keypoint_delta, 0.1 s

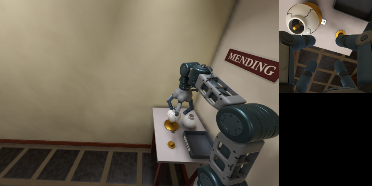R 243 443 467, 0 100 -1, -49 0 -87, 60, tips 0 -39 158, 40 0 157, 0 40 157, -39 0 157. Base. Camera 691, 0 56 83, 100 0 0

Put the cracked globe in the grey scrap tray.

R512504550502500504498501496t500499499i500500500m500500500r499500500 B500500500
